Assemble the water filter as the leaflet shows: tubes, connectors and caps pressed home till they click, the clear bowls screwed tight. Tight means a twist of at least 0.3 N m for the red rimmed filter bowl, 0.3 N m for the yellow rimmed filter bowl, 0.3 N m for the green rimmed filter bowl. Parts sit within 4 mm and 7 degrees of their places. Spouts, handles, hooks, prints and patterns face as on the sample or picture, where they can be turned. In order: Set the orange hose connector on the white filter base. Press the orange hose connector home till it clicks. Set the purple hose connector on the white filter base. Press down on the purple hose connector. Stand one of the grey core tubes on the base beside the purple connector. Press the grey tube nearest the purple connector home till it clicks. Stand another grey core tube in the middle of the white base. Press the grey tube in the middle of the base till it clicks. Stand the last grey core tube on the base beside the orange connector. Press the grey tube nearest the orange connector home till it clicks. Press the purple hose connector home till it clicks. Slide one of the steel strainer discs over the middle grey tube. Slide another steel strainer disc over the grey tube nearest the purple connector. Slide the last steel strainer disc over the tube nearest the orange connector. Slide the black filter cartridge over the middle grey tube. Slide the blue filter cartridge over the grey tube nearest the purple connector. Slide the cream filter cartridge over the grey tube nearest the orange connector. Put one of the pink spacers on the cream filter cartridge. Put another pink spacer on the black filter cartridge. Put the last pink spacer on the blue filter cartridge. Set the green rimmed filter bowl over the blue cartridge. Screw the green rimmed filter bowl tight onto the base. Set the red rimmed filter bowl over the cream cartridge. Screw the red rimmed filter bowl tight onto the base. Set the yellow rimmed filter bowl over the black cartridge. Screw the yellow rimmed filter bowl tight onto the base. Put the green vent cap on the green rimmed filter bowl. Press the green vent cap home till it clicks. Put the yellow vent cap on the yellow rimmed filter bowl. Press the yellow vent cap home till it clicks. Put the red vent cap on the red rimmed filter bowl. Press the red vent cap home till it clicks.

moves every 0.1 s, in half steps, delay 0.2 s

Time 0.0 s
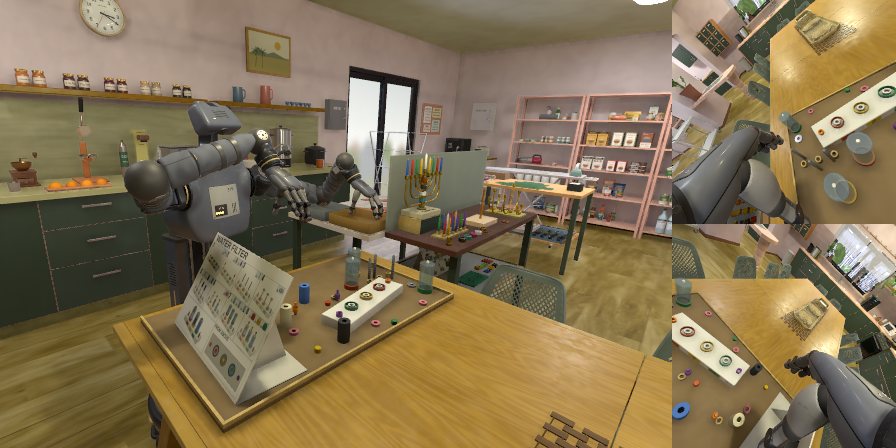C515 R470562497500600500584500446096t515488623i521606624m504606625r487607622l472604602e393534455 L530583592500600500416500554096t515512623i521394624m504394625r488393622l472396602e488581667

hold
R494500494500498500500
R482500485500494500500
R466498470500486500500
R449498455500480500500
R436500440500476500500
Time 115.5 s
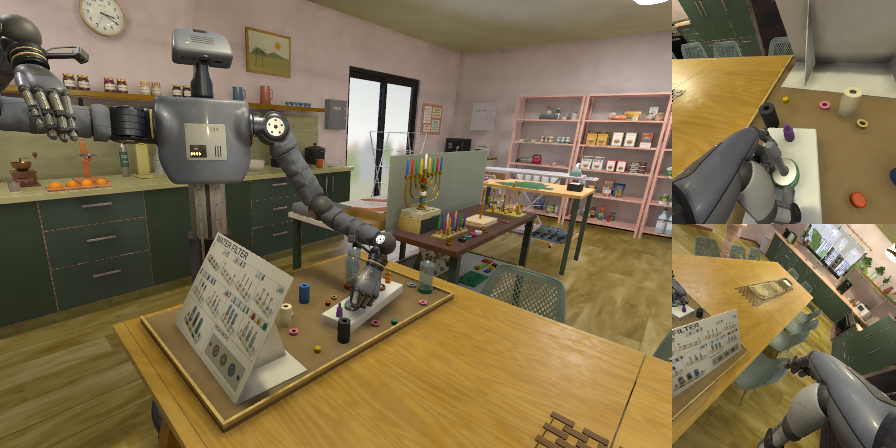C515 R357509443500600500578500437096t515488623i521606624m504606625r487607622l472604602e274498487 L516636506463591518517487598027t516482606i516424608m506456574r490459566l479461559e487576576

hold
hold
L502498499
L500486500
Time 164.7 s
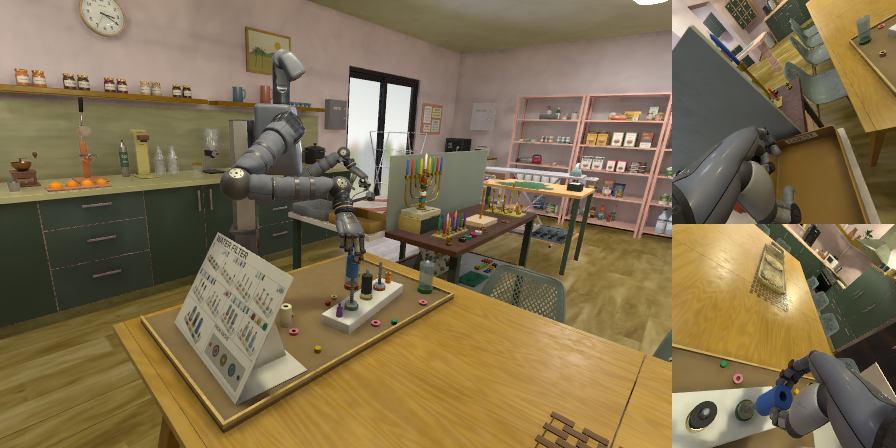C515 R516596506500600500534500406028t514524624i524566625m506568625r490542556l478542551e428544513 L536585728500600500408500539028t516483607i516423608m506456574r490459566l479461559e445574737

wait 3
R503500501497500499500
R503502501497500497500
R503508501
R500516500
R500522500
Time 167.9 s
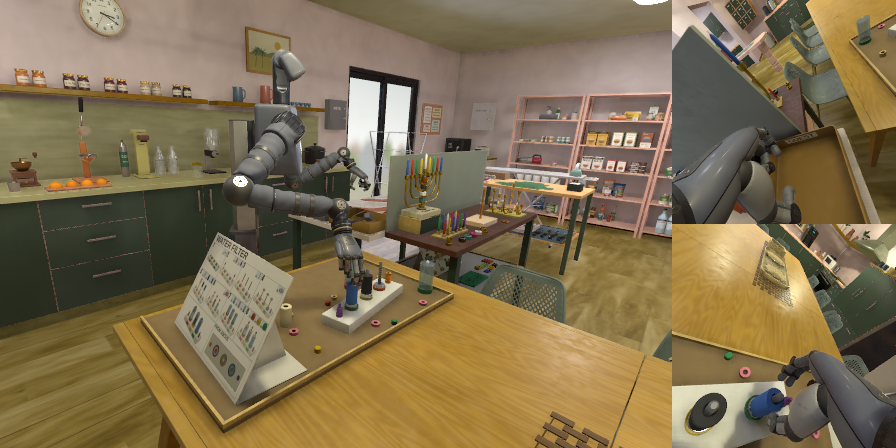C515 R516613506501600498533498406046t515516624i524577626m506577625r490540565l478540558e429549516 L536585728500600500408500539028t516483607i516423608m506456574r490459566l479461559e446574737

R446512486500536500500e475514524
R443516485500538500500e474518529
R443516485500538500500e476518528
R446516486501538502500e478518527
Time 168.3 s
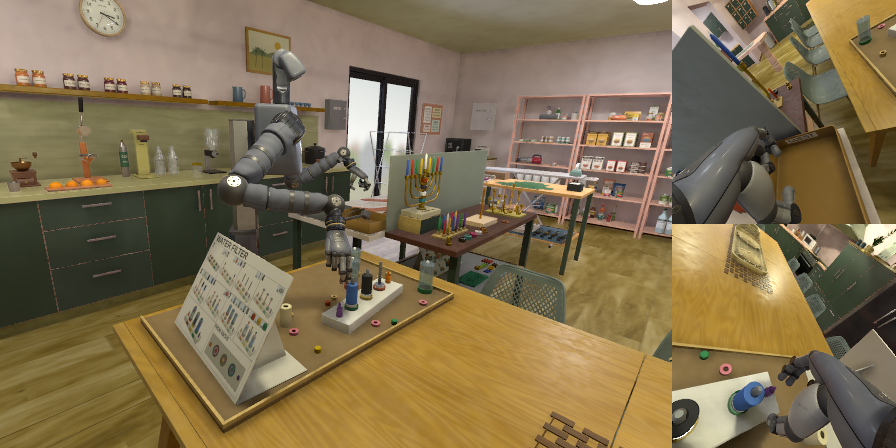C515 R507611503501600498511498401048t515516624i524578626m506578625r490540566l479540559e424550518 L536585728500600500408500539028t516483607i516423608m506456574r490459566l479461559e445574737

R446516486501538502500e480518527
R446516486500538500500e479516529
R443516485500538500500e479514529
R443516485500536500500e481514528
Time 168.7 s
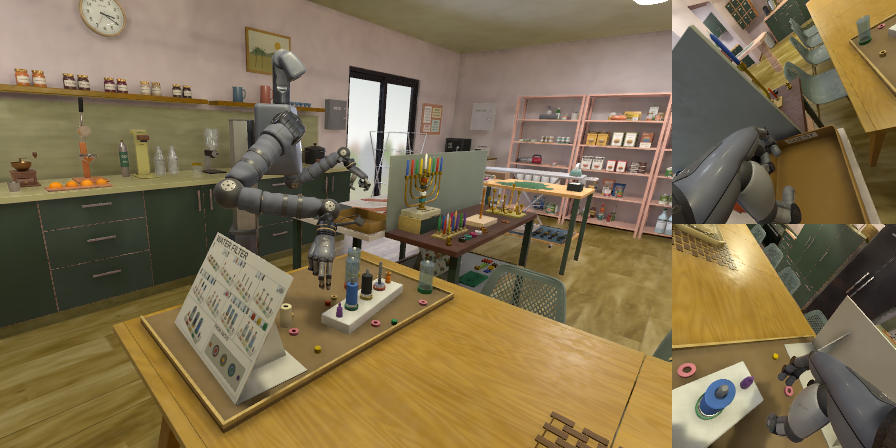C515 R496613500500600499487499401048t515516624i524578626m506578625r490540566l479540559e419553524 L536585728500600500408500539028t516483607i516423608m506456574r490459566l479461559e445574736

R444516486501536502500e484514527
R446516486501538502500e486514526
R446516486500538500500e488512526
R445516484500538500500
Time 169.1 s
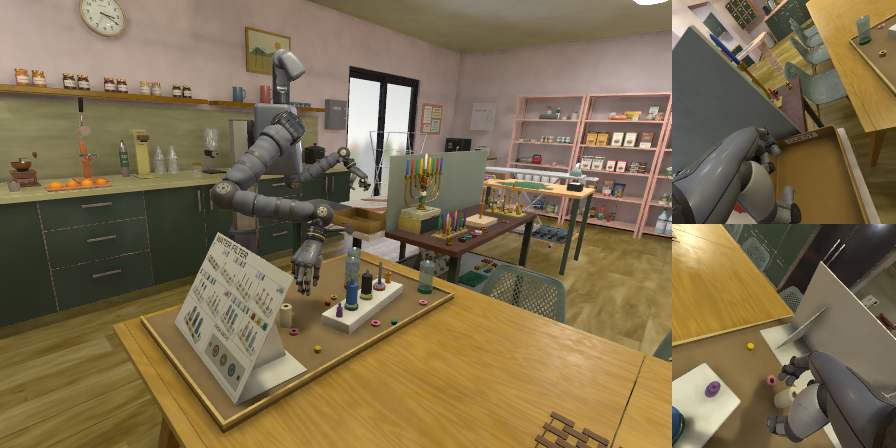C515 R483617497500600499457499410048t515516624i524578626m506578625r490540566l479540559e415556530 L536585728500600500408500539028t516483607i516423608m506456574r490459566l479461559e445574736

R448514485500534500500
R454512489500530500500
R463510492501524502500
R474508493501518502500
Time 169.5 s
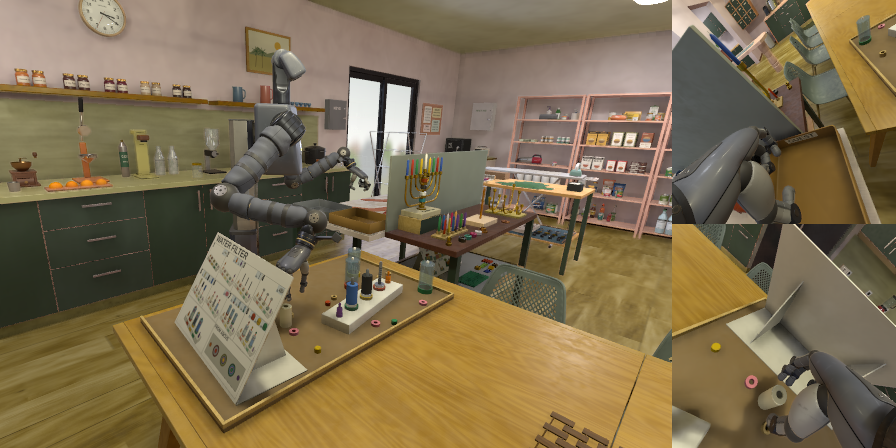C515 R471621493500600499435500424048t515516624i524578626m506578625r490540566l479540559e412559536 L536585728500600500408500539028t516483607i516423608m506456574r490459566l479461559e445574736

R485504495500512500500
R490502497
R496500499500502500500
hold
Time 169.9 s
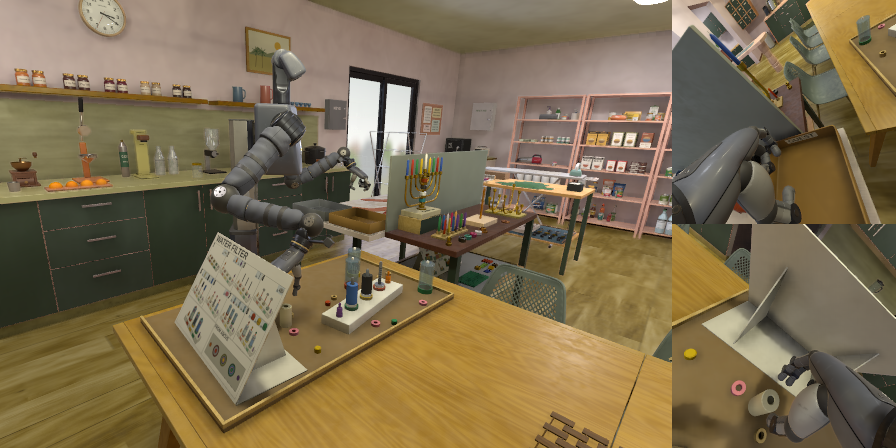C515 R466622492500600500426500433048t515516624i524578626m506578625r490540566l479540559e412561539 L536585728500600500408500539028t516483607i516423608m506456574r490459566l479461559e445574736

hold
hold
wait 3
R502512499
R502526499e504504499
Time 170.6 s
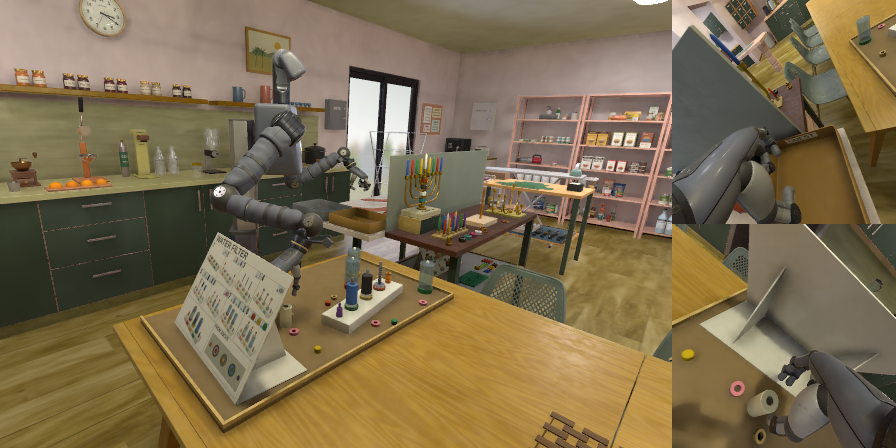C515 R466622492499600500426500433048t515516624i524578626m506578625r490540566l479540559e411561539 L536585728500600500408500539028t516483607i516423608m506456574r490459566l479461559e445574736

R500538500e506506500
R499544498
R500538500
R500528500t500505500i500495500m500496500
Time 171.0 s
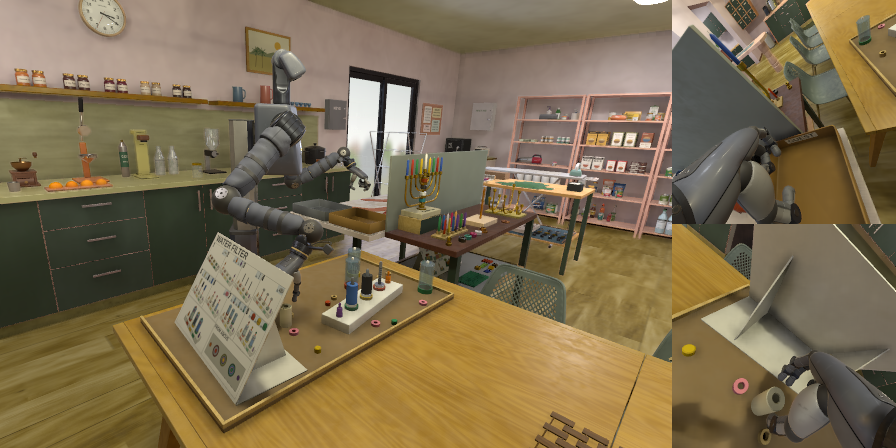C515 R466628492499600500426499433048t515516624i524578626m506578625r490540566l479540559e412562539 L536585728500600500408500539028t516483607i516423608m506456574r490459566l479461559e445574736

R500514500m500495500
R500506500t500505500i500495500m500495500
R500502500t500505500i500494500m500495500
Rt500504500i500494500m500495500
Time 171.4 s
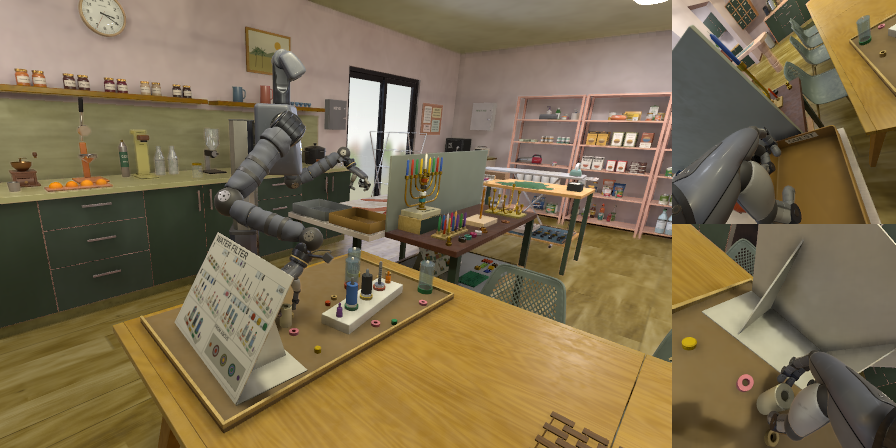C515 R466633492499600500426499433041t515519624i524574626m506575625r490540566l479540559e414564540 L536585728500600500408500539028t516483607i516423608m506456574r490459566l479461559e445574737

Rt500504500i500494500m500495500
Rt500501500i500494500m500495500
Rt500499500i500499500m500495500
Rt500505499i499498499m500499499
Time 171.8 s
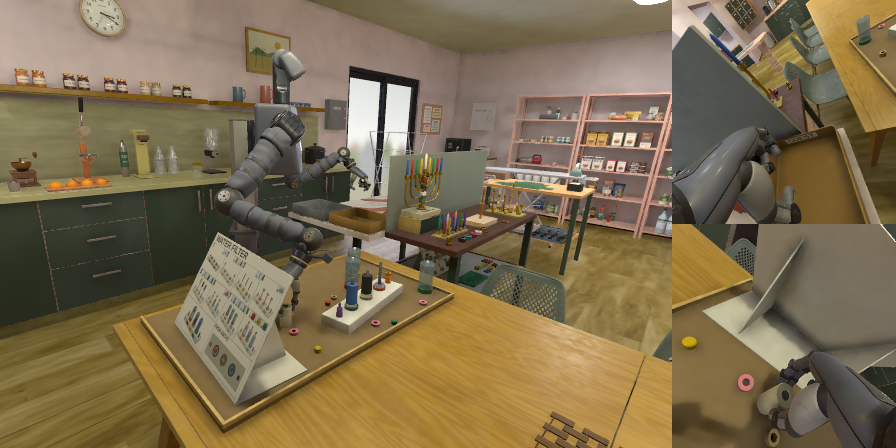C515 R466633492499600500426499433031t515522625i524568626m506569626r490540566l479540559e414564540 L536585728500600500408500539028t516483607i516423608m506456574r490459566l479461559e445574737

R500498500t501511498i499497499m500498499r500500498l500500499
R501486502t501515497i499494498m500497498r500500497l500500497
R501472502m500495498
R505458502500496500500i499492498m500494498r500500497
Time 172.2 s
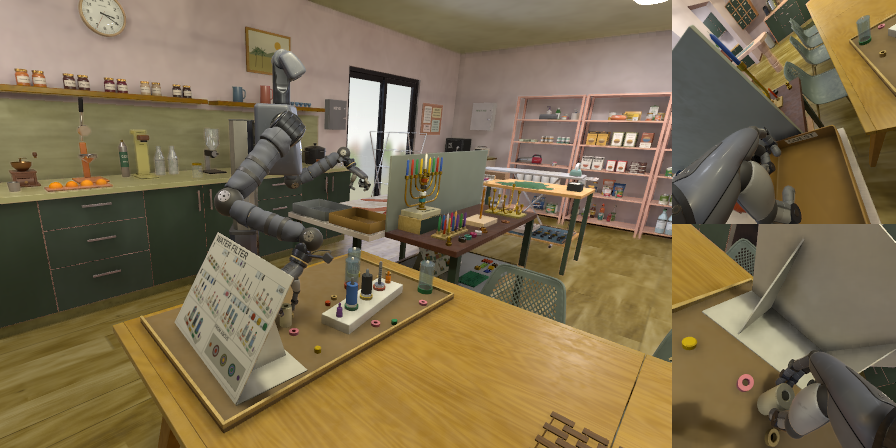C515 R466633492499600500426500433030t515522625i524567625m506568625r490540566l479540559e414564540 L536585728500600500408500539028t516483607i516423608m506456574r490459566l479461559e445574736

R514448508500492500500r500500497l501501498e487482488
R528450518500482500500l501501498e491480482
R541456525500474500500r500500497l500501498
R550464533500468500500
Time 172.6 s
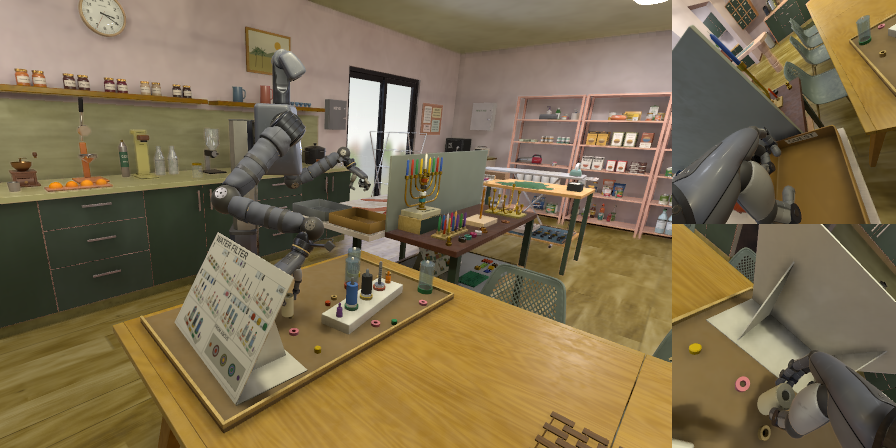C515 R468625493500600500428500431029t515524624i524566625m507568625r490540562l479540556e412561539 L536585728500600500408500539028t516483607i516423608m506456574r490459566l479461559e445574737

R556468537500464500500i499494498r500501497l500500498
R558472536500462500500
R558472536502464499500l500501498e517488470
R558472536502464499500r499501498e520488467
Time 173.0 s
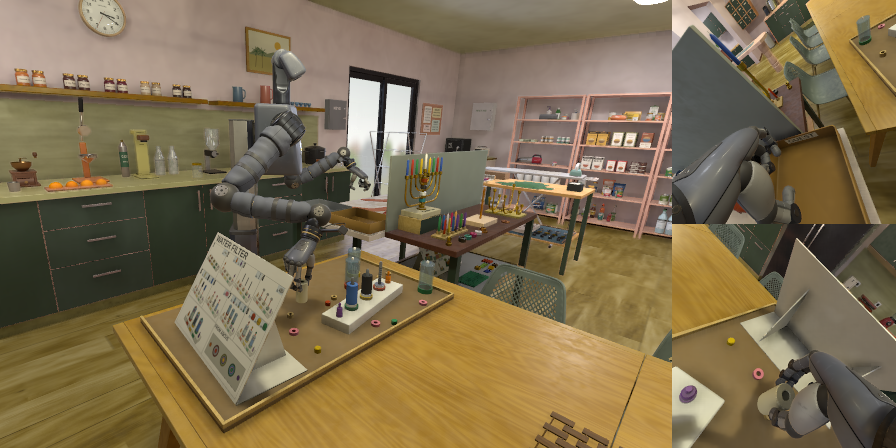C515 R479616500500600499448499415029t515523624i524566625m507568625r491541558l479541553e413559535 L536585728500600500408500539028t516483607i516423608m506456574r490459566l479461559e445574736

R558472536500462500500e524490468
R558472536500462500500e528492471
R559470538500464500500i499494499r500502499l500500499e530492470
R559470538502464499500e534492471
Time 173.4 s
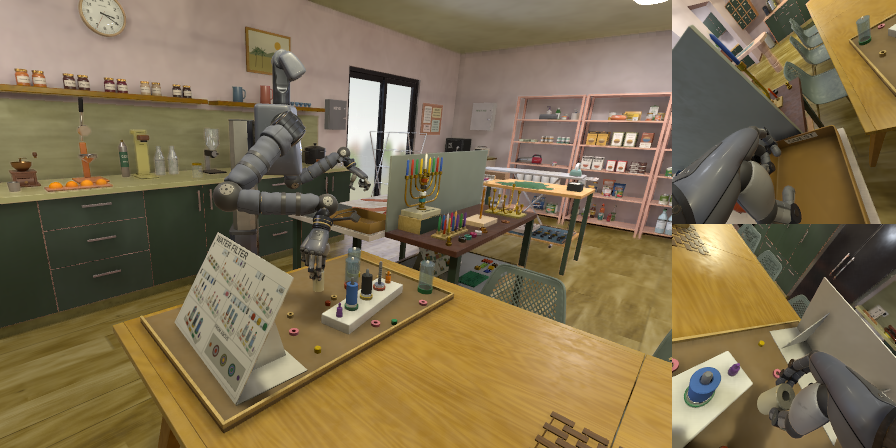C515 R492610508500600499473499404029t515524624i524566625m507568625r490542556l478542551e417557529 L536585728500600500408500539028t516483607i516423608m506456574r490459566l479461559e445574737

R558472536502464499500e536490470
R558472536500462500500
R558472536500462500500
R558472536500464500500
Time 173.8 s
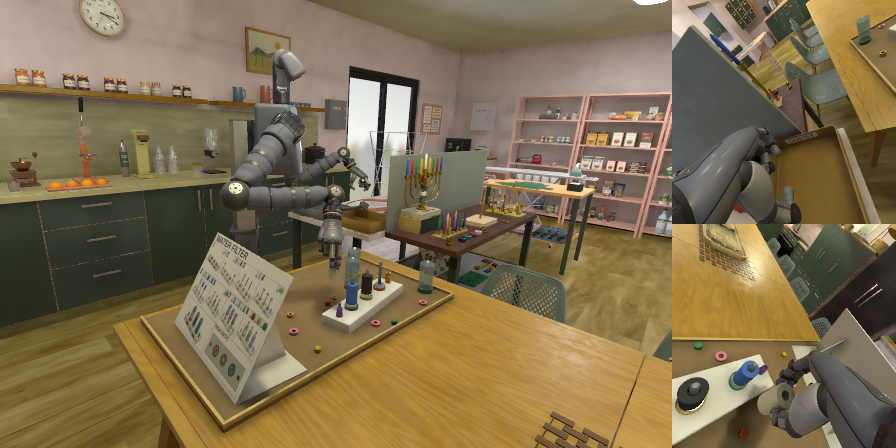C515 R502605515500600500497500400029t515524624i524567625m507568625r490543556l478542551e425555522 L536585728500600500408500539028t516483607i516423608m506456574r490459566l479461559e445574737

R558472536502464499500e545490473
R558470536502464499500e547486472
R558470536500462500500e550486473
R558472536499462498500e551486477
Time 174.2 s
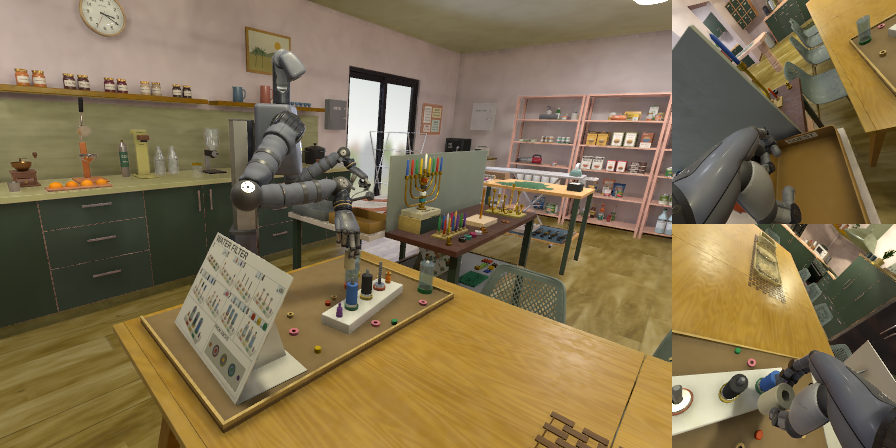C515 R516598524500600500527500404029t515524624i524567625m507568625r490543556l478542551e434553516 L536585728500600500408500539028t516483607i516423608m506456574r490459566l479461559e445574736

R558472536499464498500e550486480
R556470537502464499500e553482481
R558472536502464499500
R555478535500464500500
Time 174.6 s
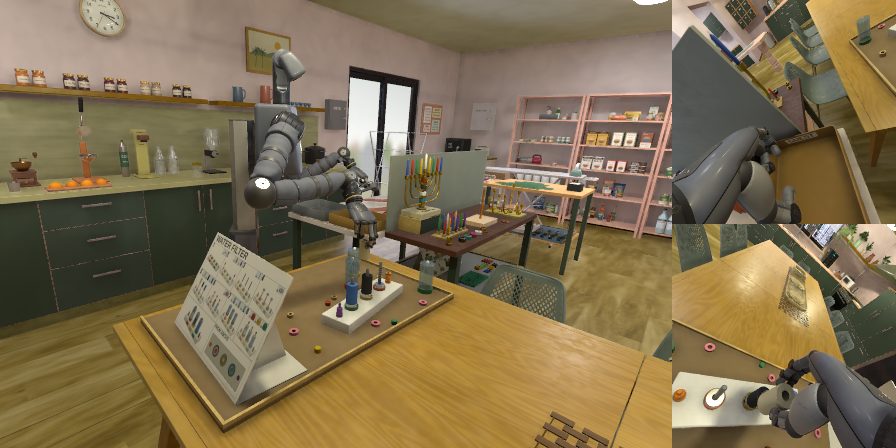C515 R529592532500600499552499415029t515524624i524567625m507568625r490543556l478542551e446550511 L536585728500600500408500539028t516483607i516423608m506456574r490459566l479461559e445574737

R550486533500466500500
R539504526502474499500
R527524516502484499500
R514534510500492500500
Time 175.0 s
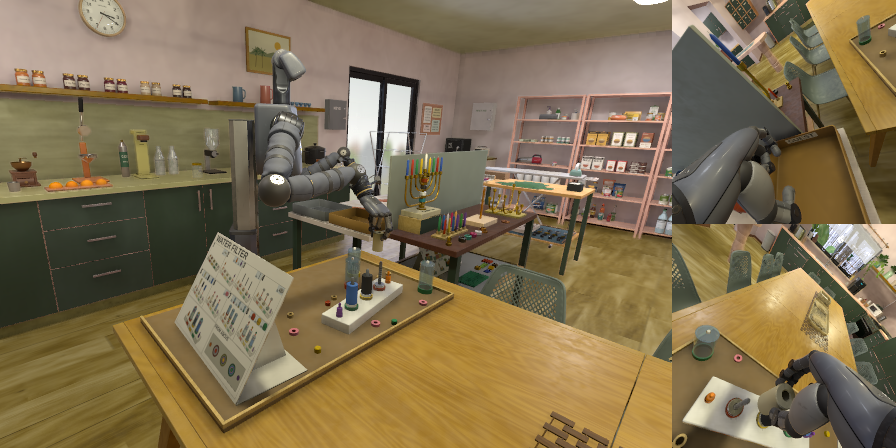C515 R540588539500600499572499431029t515524624i524567625m507568625r490543556l478542551e456547508 L536585728500600500408500539028t516483607i516423608m506456574r490459566l479461559e445574737

R506534504500496500500
R501524502
R500516500
hold
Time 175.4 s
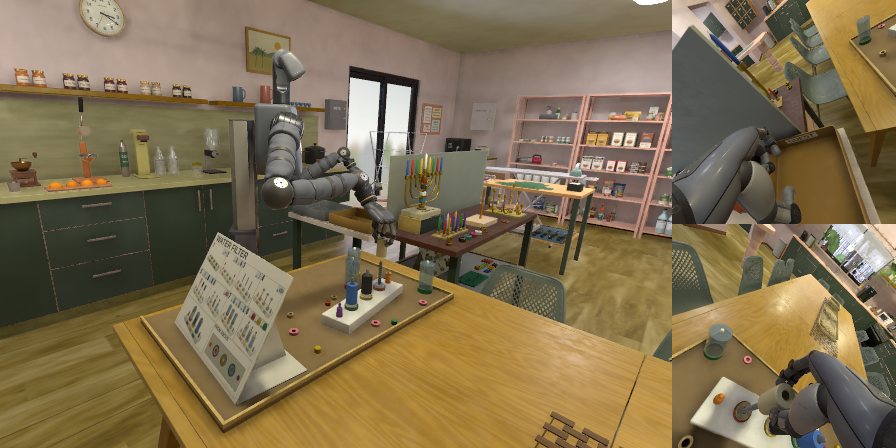C515 R543595541500600499576500435029t515524624i524567625m507568625r490543556l478542551e458549510 L536585728500600500408500539028t516483607i516423608m506456574r490459566l479461559e445574737

hold
hold
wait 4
R499508503501500497500
R499516503503498497500
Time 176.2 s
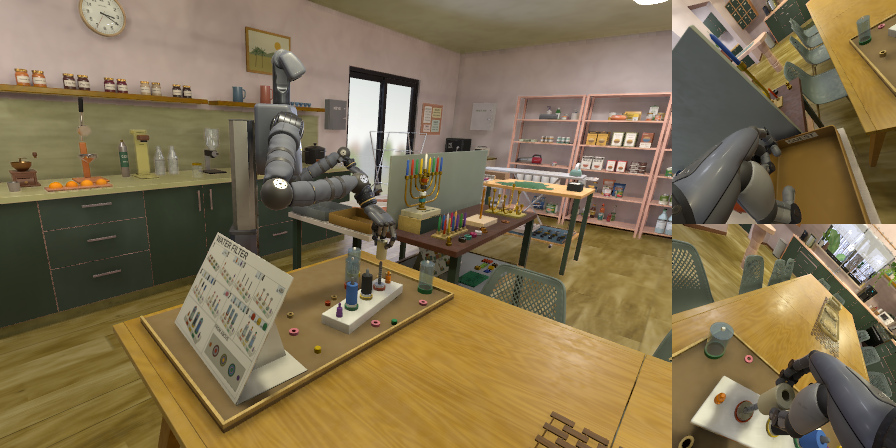C515 R543596541500600499576500435029t515524624i524567625m507568625r490543556l478542551e458550510 L536585728500600500408500539028t516483607i516423608m506456574r490459566l479461559e445574737

R499522503
R500520500
R500522500
R500524500e497504503
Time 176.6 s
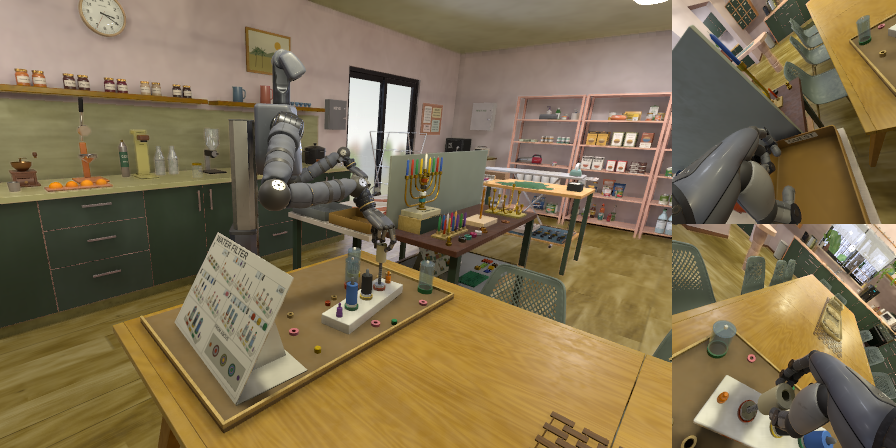C515 R543600542501600501577500436029t515524624i524567625m507568625r490543556l478542551e456551511 L536585728500600500408500539028t516483607i516423608m506456574r490459566l479461559e445574737

R500536500e496510508
R500546500t502512497m499494498e496516512
R501554502e493522515
R501554502e494522517
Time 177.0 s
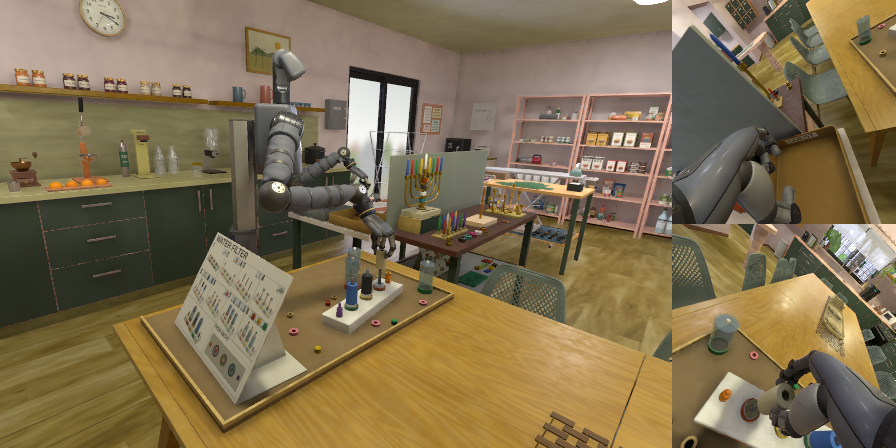C515 R543606542501600501577500436029t515524624i524567625m507568625r490543556l478542551e455553512 L536585728500600500408500539028t516483607i516423608m506456574r490459566l479461559e445574737

R500546500e495518515
R500534500e495512510
R500524500e498508507
R498518501t501509498i500495499m500496499
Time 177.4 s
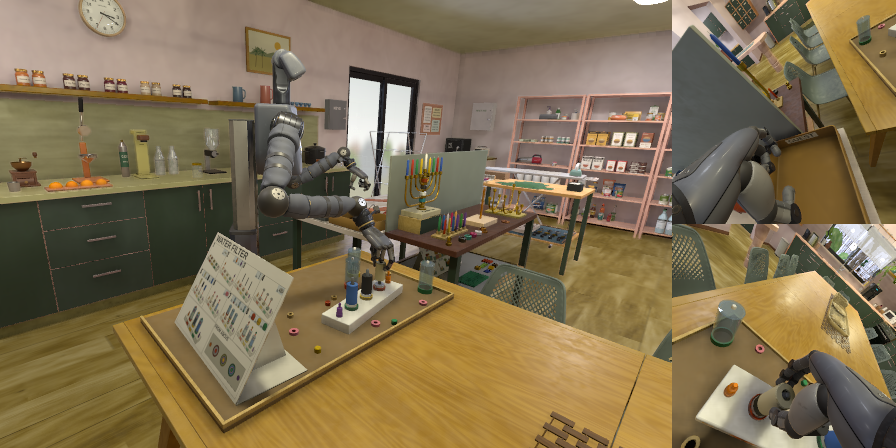C515 R543617542501600501577500436029t515524624i524567625m506568625r490543556l478542551e454557515 L536585728500600500408500539028t516483607i516423608m506456574r490459566l479461559e445574736

R498512501t500503500i500498500m500499500
Rt500499500i500501500m500501500
Rt500498500i500502500m500502500
Rt500497500i500504500m500504500
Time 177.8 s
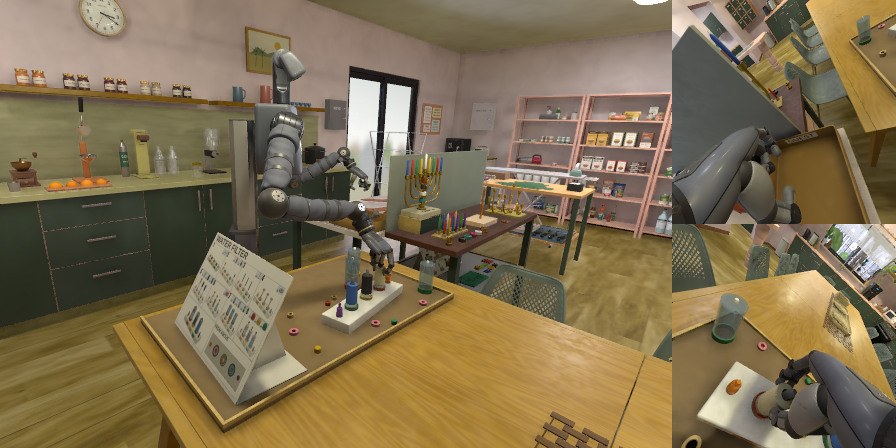C515 R543620542501600501577500436029t515523624i524567626m506568625r490543556l478542551e454559517 L536585728500600500408500539028t516483607i516423608m506456574r490459566l479461559e445574736

Rt500496500i500505500m500504500
Rt500494500i500508500m500507500r500498504l500498504
Rt500497500l500499503
R500500500r500498507l501498506
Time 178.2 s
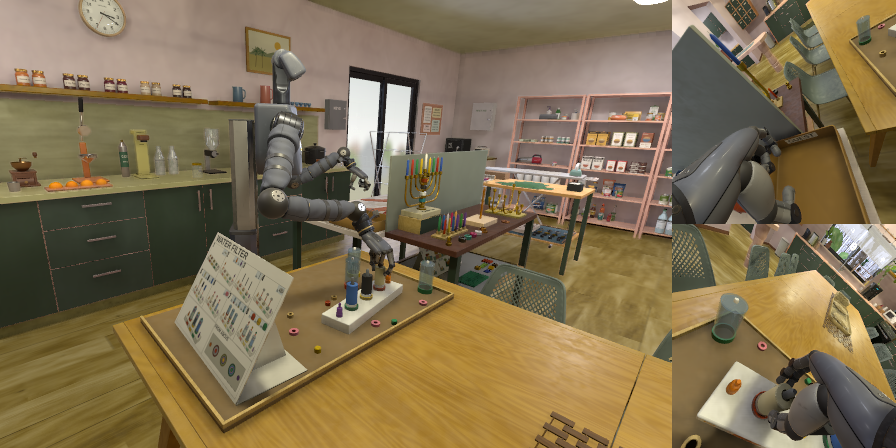C515 R543620542501600501577500436038t515519624i524572626m506572625r490543556l478542551e454559517 L536585728500600500408500539028t516483607i516423608m506456574r490459566l479461559e445574736

R500498500r500500504
R500488500r500500503l500500503
R500472500r500500502l500500502
R500452500i499500500r500500502
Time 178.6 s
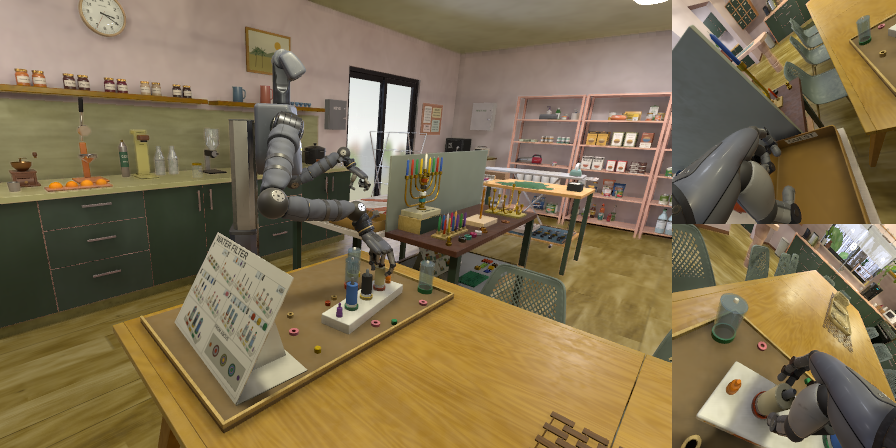C515 R543620542501600501577500436045t515517624i524577626m506577625r490541562l479539556e454559517 L536585728500600500408500539028t516483607i516423608m506456574r490459566l479461559e445574736

R500436500t500503500i499497500m501497500r500499503l501499502
R504430499500496500500t500505499m500498499r500499502
R508430497500492500500t500503500m500497500e513462472
R511442496500488500500t500503500i500498500m500498500e516460473
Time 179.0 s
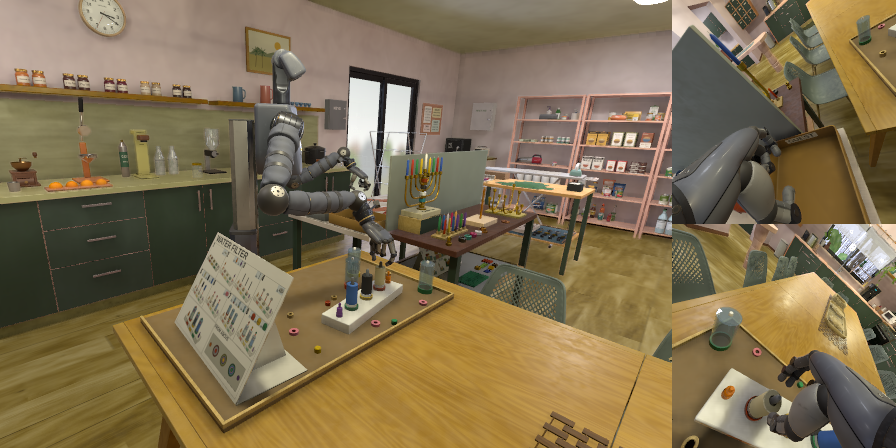C515 R543609542502600501577499436043t515518624i523576626m506576625r490540565l479539559e454555514 L536585728500600500408500539028t516483607i516423608m506456574r490459566l479461559e445574736

R516460496500484500500t500498501i500499500m500501501
R519480495500480500500t500499500m501500500
R525496493500476500500
R529516492500470500500m500499500
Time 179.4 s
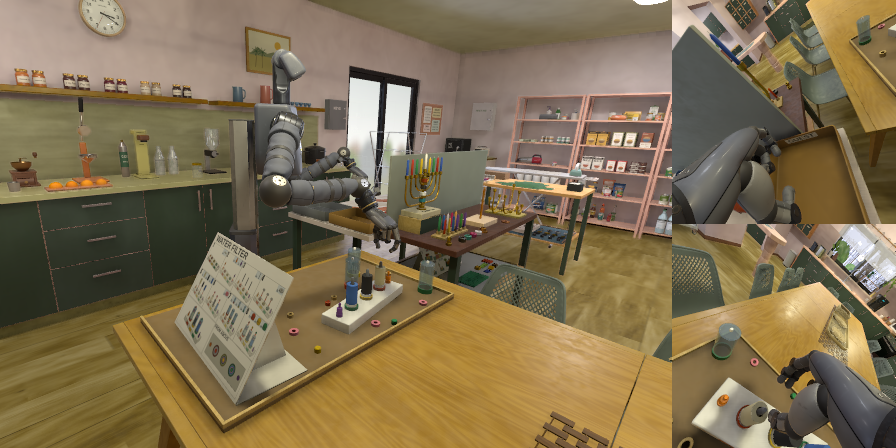C515 R545599541501600501582499442038t515521624i523573626m506574625r490540566l479539559e457548509 L536585728500600500408500539028t516483607i516423608m506456574r490459566l479461559e445574737

R533530490500466500500
R535540490500466500500
R536542489499464498500
R536542489499464498500
